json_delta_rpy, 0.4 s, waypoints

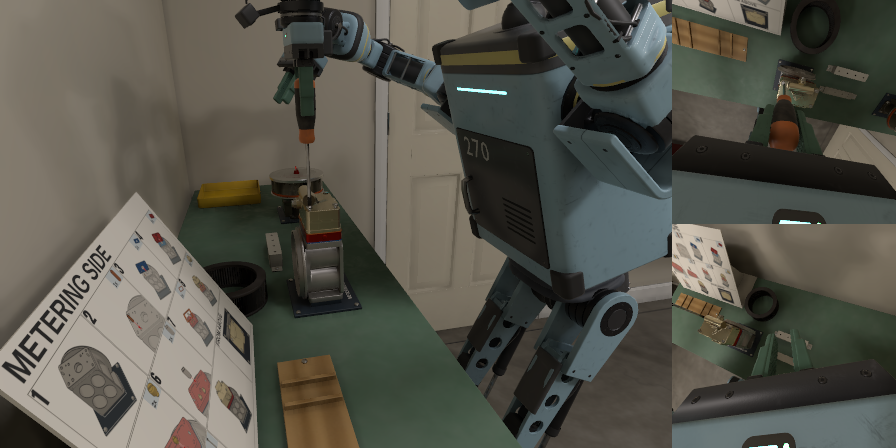R 466 -282 1213, 54 35 -76, 54 -84 0, 20. L 458 22 1215, 0 -1 -100, 1 -100 1, 29. Base. Camera 556 735 1276, -19 -92 -35, -98 21 -3

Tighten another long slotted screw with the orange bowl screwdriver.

{"right": {"position": {"x": 0.2, "y": -0.1, "z": -0.4}}, "left": {"position": {"x": 0.9, "y": 8.5, "z": -2.0}, "rotation": {"roll": 0.1, "pitch": 0.0, "yaw": -0.1}, "grip": 0.10}, "base": {"forward": 0.1, "left": 0.1, "turn_left": 0.0}}
